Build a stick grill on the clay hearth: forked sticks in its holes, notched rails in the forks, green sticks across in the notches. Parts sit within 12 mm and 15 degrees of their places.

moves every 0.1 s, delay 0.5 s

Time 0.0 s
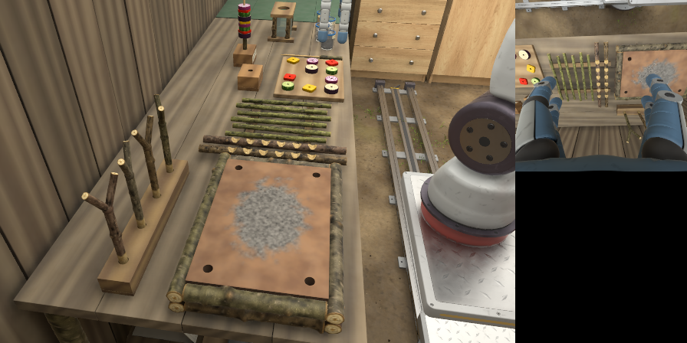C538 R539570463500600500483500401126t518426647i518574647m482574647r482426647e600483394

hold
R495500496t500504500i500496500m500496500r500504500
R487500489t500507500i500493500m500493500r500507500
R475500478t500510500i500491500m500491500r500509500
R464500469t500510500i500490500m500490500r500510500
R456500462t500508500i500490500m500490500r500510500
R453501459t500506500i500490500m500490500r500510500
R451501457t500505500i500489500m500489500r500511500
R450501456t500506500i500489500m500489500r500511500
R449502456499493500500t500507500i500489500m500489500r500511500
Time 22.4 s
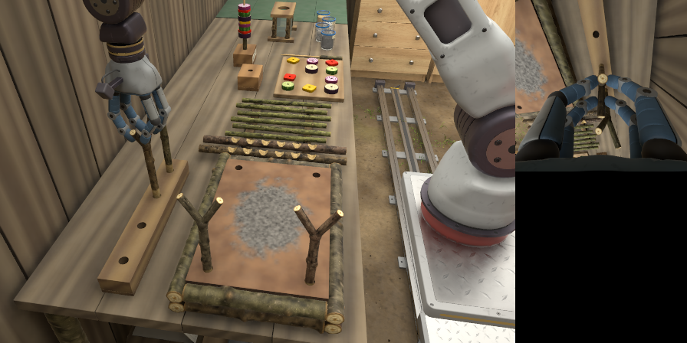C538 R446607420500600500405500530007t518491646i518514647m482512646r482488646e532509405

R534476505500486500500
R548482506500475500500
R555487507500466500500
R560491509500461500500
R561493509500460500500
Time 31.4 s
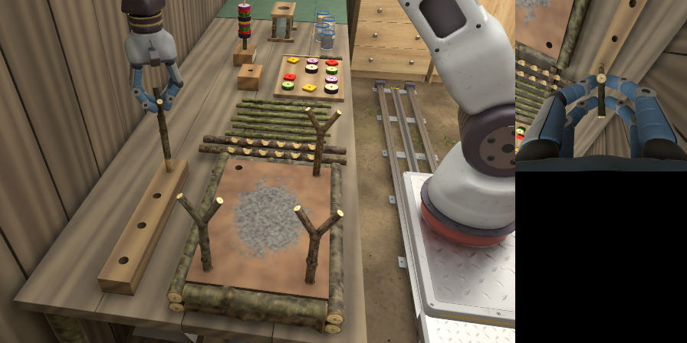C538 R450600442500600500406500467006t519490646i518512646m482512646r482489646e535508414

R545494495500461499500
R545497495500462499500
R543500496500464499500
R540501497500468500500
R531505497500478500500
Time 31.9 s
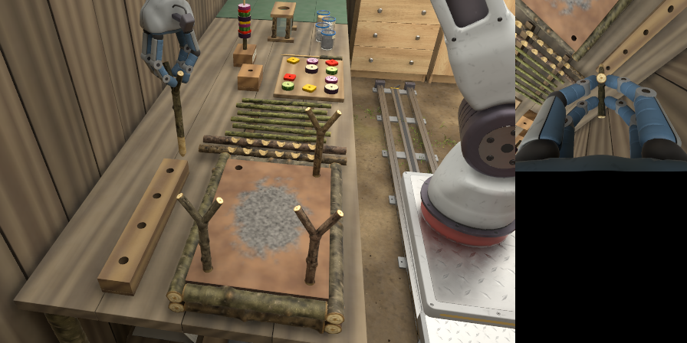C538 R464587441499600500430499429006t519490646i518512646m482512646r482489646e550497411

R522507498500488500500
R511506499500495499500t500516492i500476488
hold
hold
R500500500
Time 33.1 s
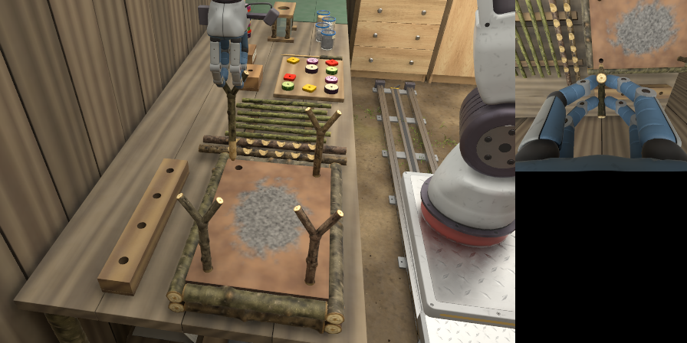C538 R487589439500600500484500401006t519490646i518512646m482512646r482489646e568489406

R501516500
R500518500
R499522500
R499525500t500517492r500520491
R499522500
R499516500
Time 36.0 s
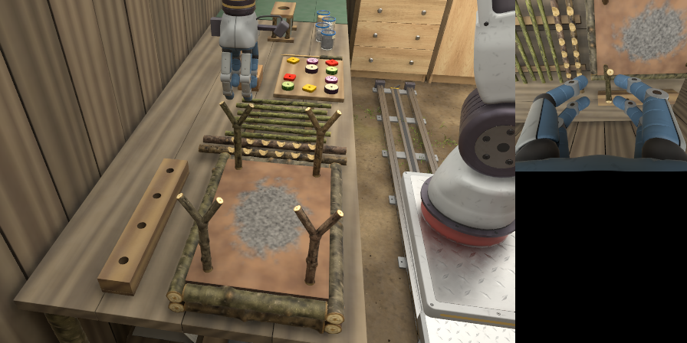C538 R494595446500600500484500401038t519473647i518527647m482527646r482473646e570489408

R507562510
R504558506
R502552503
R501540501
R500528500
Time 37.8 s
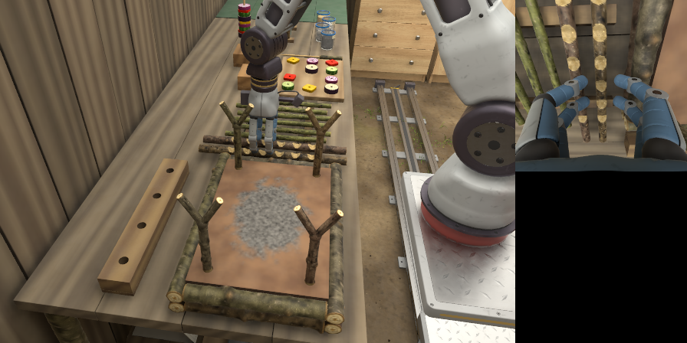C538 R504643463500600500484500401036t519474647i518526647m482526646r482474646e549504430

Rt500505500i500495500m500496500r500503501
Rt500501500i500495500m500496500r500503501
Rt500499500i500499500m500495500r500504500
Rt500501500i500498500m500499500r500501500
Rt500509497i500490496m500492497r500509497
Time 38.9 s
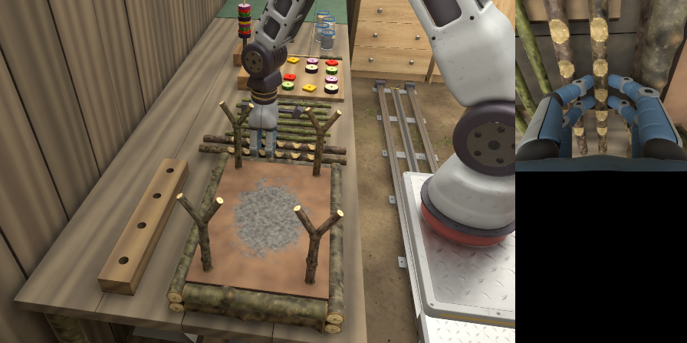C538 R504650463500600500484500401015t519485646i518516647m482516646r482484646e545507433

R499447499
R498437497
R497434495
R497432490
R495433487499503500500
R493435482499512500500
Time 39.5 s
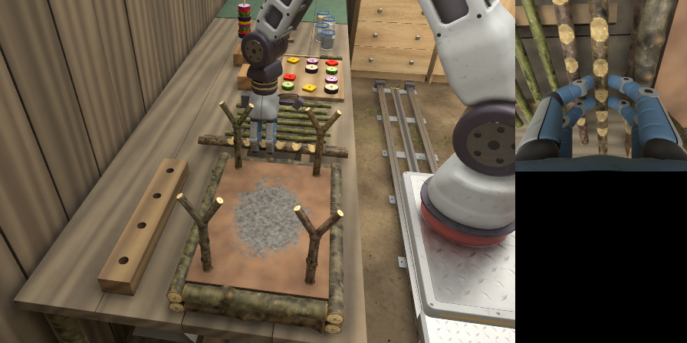C538 R505639462500600500484500401015t519485646i518516646m482516646r482485646e553500427

R491438477500523500500
R489443468500533500500
R486449461500538499500
R482460453500541499500
R480471446500541500500
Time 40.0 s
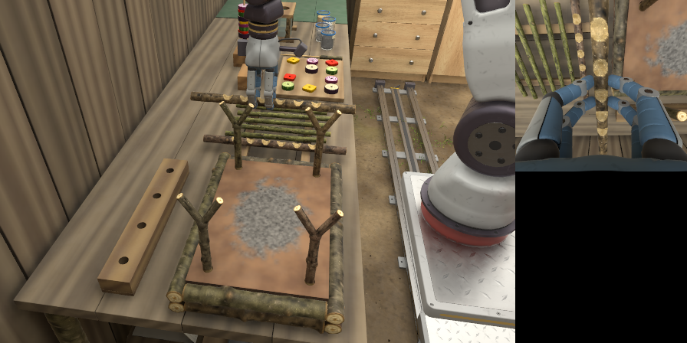C538 R503605458500600500481500402015t519485646i518516646m482516646r482485646e570489413

R478486441499542500500
R478499439499542500500
R479518444499541500500
R483534452500540500500
R488549467500535500500
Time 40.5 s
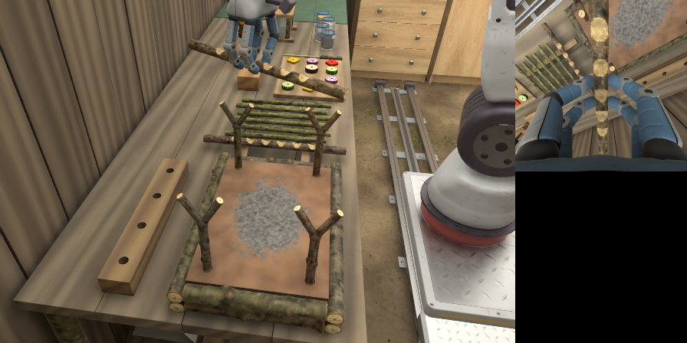C538 R496579439500600501428501431015t519485646i518516646m482516646r482485646e578486402

R493554479500529501500
R497549491499518501500
R499539497
R500525500
R500516500500500500500
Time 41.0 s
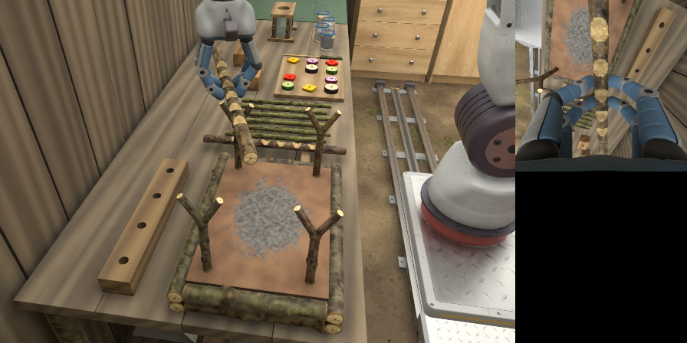C538 R486586411501600501400501494015t519485646i518516646m482516646r482485646e571488398

R500507500
hold
hold
hold
Rt500508497i500488496m500488496r500511496
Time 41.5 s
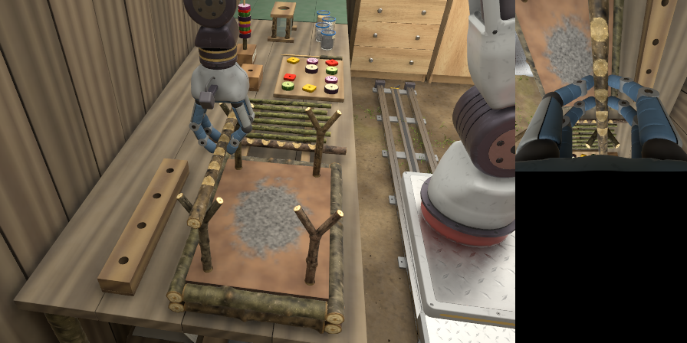C538 R485606407500600500401500516015t519485646i518516646m482516646r482485646e562490398

Rt500501500i500499500m500499500r500501500
R500500501t500499500i500501500m500501500r500499500
hold
R500501500t500499500i500500499m500500499
Ri500501500m500501500r500499500
Rt500495500i500505500m500505500r500495500
R500498500t500491500i500510500m500510500r500490500
R500490500t500492500i500508500m500508500r500492500
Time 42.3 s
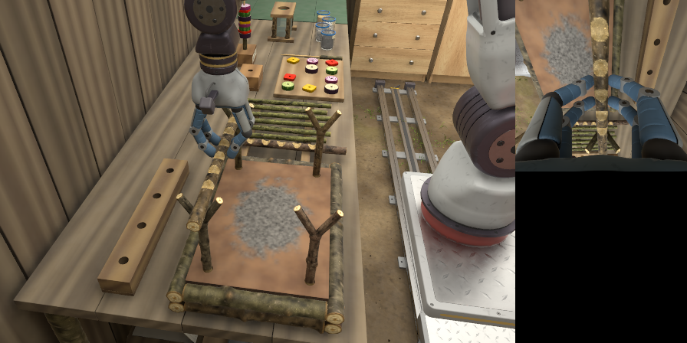C538 R484606408500600500401500516019t519483647i518518647m482518646r482483646e562490398

R501480502
R504475512500497500500i500501500
R508475524500493500500
R513481540500484500500
R516487552500475500500
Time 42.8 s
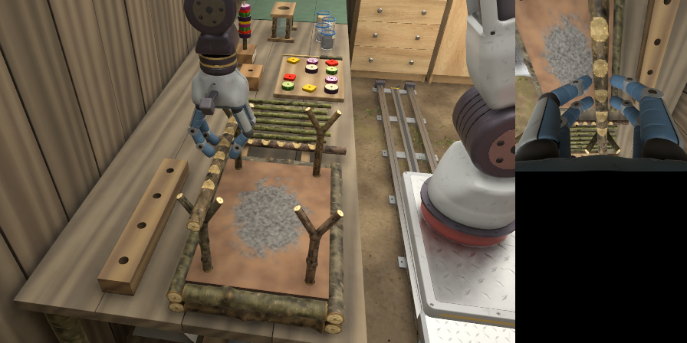C538 R485606407500600500401500516032t519476647i518525647m482524646r482476646e563490398

R519494560500469500500
R520500561500467500500
R520506561500466500500
R519513561500465500500
R519522558501465500500
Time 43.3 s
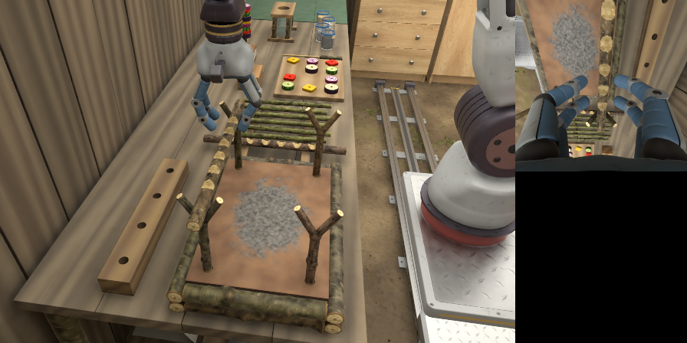C538 R488595419500600500400500500038t519473647i518527647m482527646r482473646e570488401

R518531554501465500500
R515540547501465500500
R512549540501465500500
R509556529501465500500
R507560521501467500500
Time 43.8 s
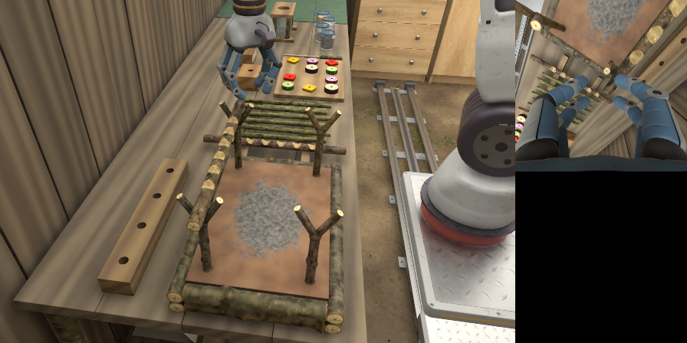C538 R499598450500600499417499445038t519473647i518527647m482527646r482473646e570489411

R504558512501474500500
R502552507501483500500
R501540502500492500500
R501528500500497500500
R500514499
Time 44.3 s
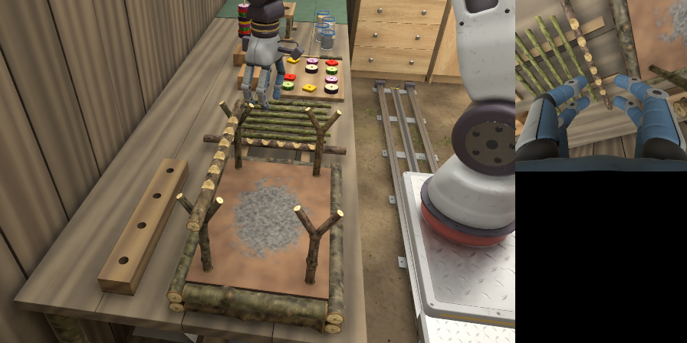C538 R505621471500600499463499407038t519473647i518527647m482527646r482473646e559497427

hold
R500500500
hold
hold
hold
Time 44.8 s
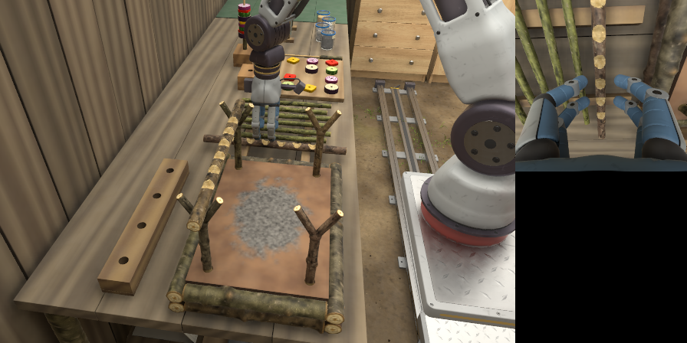C538 R506642473500600500484500401038t519473647i518527647m482527646r482473646e550505436

hold
R500506501500501500500t500504500i500496500m500497500r500503500
R500513502t500505500i500495500m500496500r500505500
R500519502t500505500i500495500m500496500
R501518501t500505500i500495500m500496500r500504500
R501512500t500505500i500495500m500496500r500504500
R500505500t500505500i500495500m500496500r500504500
Rt500505500i500495500m500496500r500504500
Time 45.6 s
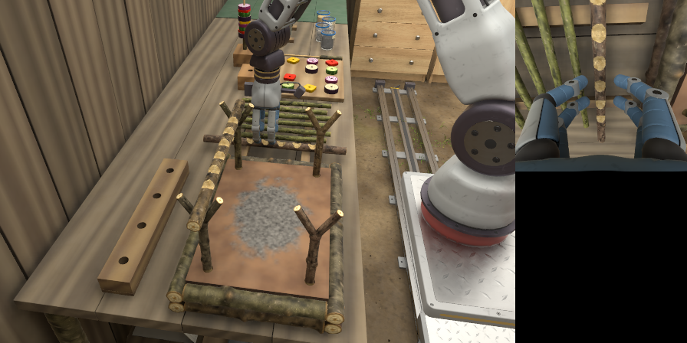C538 R506644474500600500483500401033t519475647i518525647m482526646r482475646e549507437

Rt500503500i500495500m500496500r500504500
Rt500499500i500500499m500496501r500504501
Rt500499499i500500499m500499500r500505500
Rt500506498i500492497m500495498r500505498
Rt500513496i500483494m500486494r500514494
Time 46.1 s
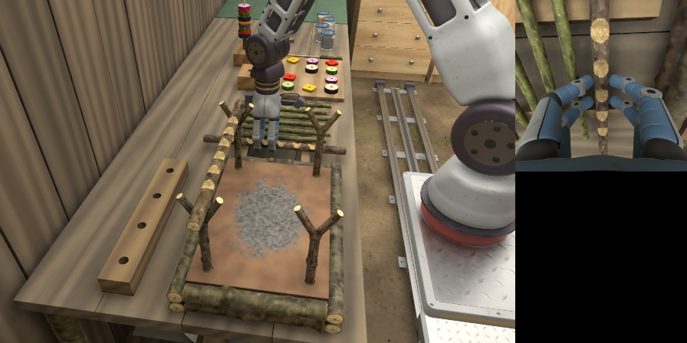C538 R506650474500600500483500401019t519483647i518518647m482520646r482481646e547510439

Rt500517493i500476490m500478490r500521489
R500498500t500517493i500475489m500478490r500522489
R500489500r500521490
R500477500
R500461499
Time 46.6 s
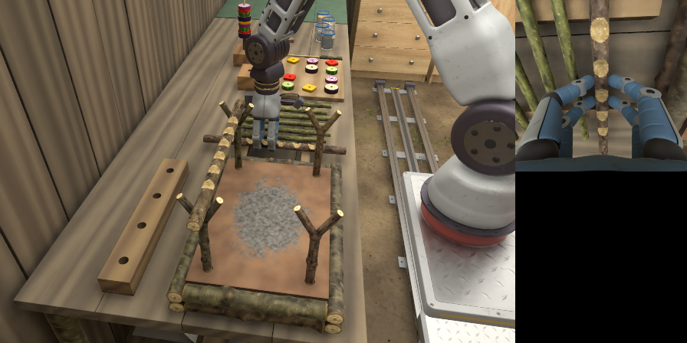C538 R506650474500600500483500401016t519485647i518517646m482517646r482485647e547510439

R501448498
R502439495
R503436491
R504435484500501500500
R506437478500504500500
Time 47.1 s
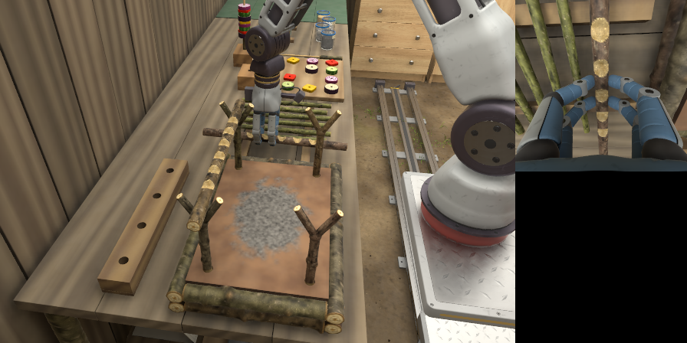C538 R506642474500600500483500401015t519485646i518517646m482517646r482485646e551505436

R509443469500514500500
R511450461499526499500
R514460453499535499500
R515471448500539500500
R517483443500540500500
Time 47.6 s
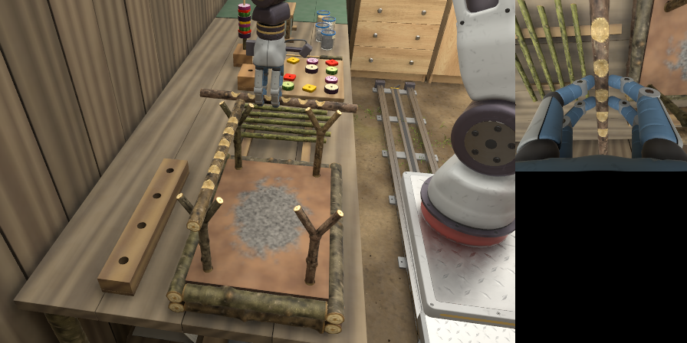C538 R508610468499600501481500402015t519485646i518517646m482517646r482485646e568492419

R518491441499541500500
R518498440499541499500
R518502439499541499500
R518507439499541500500
R518510441500540500500
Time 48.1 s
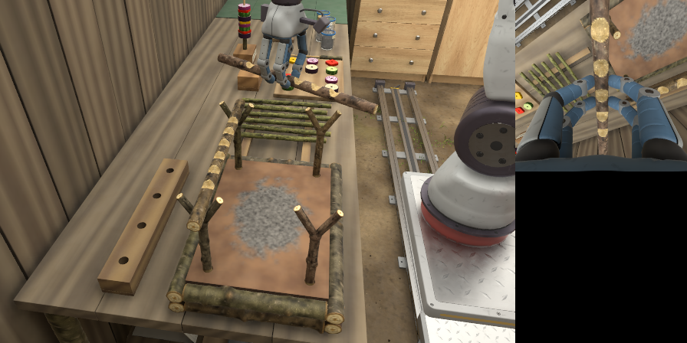C538 R515591444499600501430500428015t519485646i518516646m482517646r482485646e588484401

R515517448499534500500
R512523457499525500500t500517492m500479491r500520491
R508528473499514500500
R504529487499506500500
R501523497499502500500
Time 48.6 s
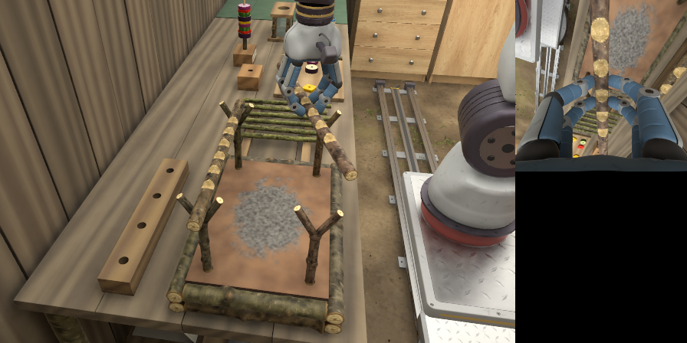C538 R525593413500600501400500491015t519485646i518516646m482517646r482485646e605484393

R500515499
R500507500
hold
hold
hold
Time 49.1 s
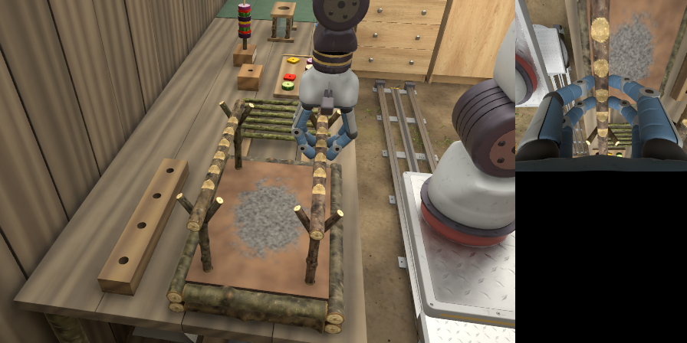C538 R528605401500600500401500516015t519486646i518517646m482517646r482485646e602483394

Rt500509496i500487495m500489496r500510496
R500500500t499500500i500499500m500499500r500501500
Rt500499500i500501500m500501500r500499500
hold
Ri500501500m500500499
Rt500499500m500501500r500499500
Rt500495500i500504500m500505500r500495500
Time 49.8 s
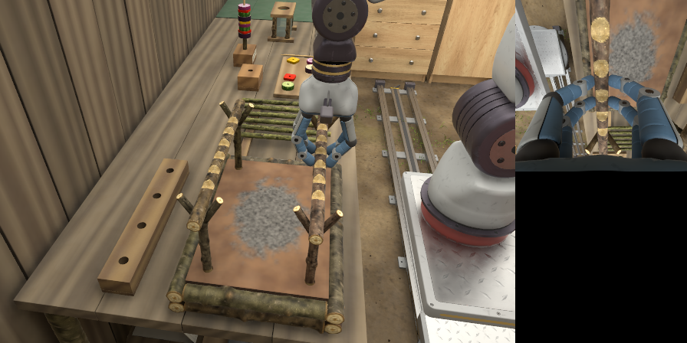C538 R528607400500600500401500516017t518484646i518518646m482518646r482484646e601483394

R499498500t500492500i500506500m500507500r500493500
R499489500t500495500i500504500m500505500r500495500
R499480503500499500500m500501500
R499476515500496500500
R496480529500491500500
R493487546500480500500m500499501
R491494558500470500500
R491500566500463500500
